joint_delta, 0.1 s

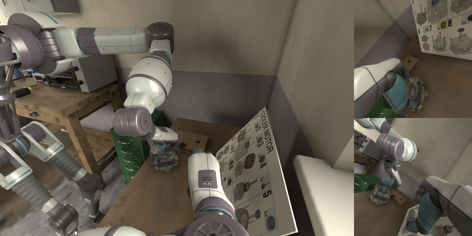R joints 77 30 -43 72 119 -80 -76, 771 -63 170, -9 56 -82, -14 81 57, 19, tips 24 31 133, 25 86 135, 8 54 93. L joints 116 24 -114 110 71 -103 147, 611 81 77, -15 7 -99, -47 -88 1, 0, tips 24 -43 134, 27 -73 136, 9 -54 92. Torso joints 458. Base. Camera 811 -359 535, -27 82 -51, 96 28 -4

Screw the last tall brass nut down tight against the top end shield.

R501500500502500501502500t500499500i500500500m500501500 L482485529438601457628500t500500499i500505500m500500500 T499 B500500500
